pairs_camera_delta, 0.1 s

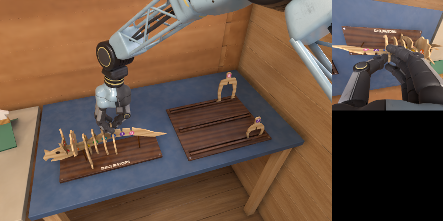R -196 47 833, -18 76 62, -94 6 -35, 1, tips 0 -10 176, 30 4 176, 0 14 179, -30 4 176. Camera 778, -1 -73 -68

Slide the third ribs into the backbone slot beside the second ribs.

position x=+0 y=+1 z=+1 grip=-1 thumb thumb_x=+0 thumb_y=-1 thumb_z=+0 index index_x=+0 index_y=+1 index_z=+0 middle middle_x=+0 middle_y=+1 middle_z=+0 ring ring_x=+0 ring_y=+0 ring_z=+0
